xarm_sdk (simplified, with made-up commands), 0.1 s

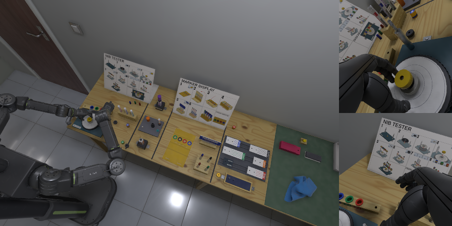R 571 -157 220, 0 47 -88, 100 -1 0, 81, tips 13 -10 103, 18 89 104, 3 90 105, -11 90 102, -24 88 86. L 514 13 64, 0 0 -100, -73 68 0, 44, tips 12 -12 104, 20 -71 105, 5 -66 106, -8 -34 55, -18 -33 50. Base. Camera 165 -775 1382, 41 16 -90, 36 -93 0
right.set_servo_cartesian([571.3, -157.1, 220.2, -179.8, -28.2, 89.1])
right.set_gripper_position(850)
right.move_thumb(12.5, -10.4, 103.3)
right.move_index(17.7, 89.0, 104.3)
right.move_middle(3.3, 89.6, 105.3)
right.move_ring(-10.5, 89.9, 102.2)
right.move_little(-23.6, 87.9, 85.7)
left.set_servo_cartesian([513.6, 13.0, 63.8, 179.8, 0.0, -133.0])
left.set_gripper_position(467)
left.move_thumb(12.4, -12.1, 104.5)
left.move_index(20.4, -71.5, 105.4)
left.move_middle(5.3, -66.4, 105.6)
left.move_ring(-8.4, -34.1, 55.3)
left.move_little(-18.0, -32.6, 49.7)
base.move(0.0, 0.0, 0.0)

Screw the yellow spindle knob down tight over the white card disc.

right.set_servo_cartesian([571.0, -157.0, 220.3, -179.8, -28.2, 89.1])
left.set_servo_cartesian([507.6, 7.6, 62.6, 179.7, 0.0, -133.2])
left.set_gripper_position(307)
left.move_thumb(12.4, -11.4, 104.5)
left.move_index(20.4, -62.0, 105.4)
left.move_middle(4.8, -66.0, 105.2)
left.move_ring(-8.4, -34.1, 55.5)
left.move_little(-17.8, -32.6, 49.6)
base.move(0.1, 0.0, 0.0)
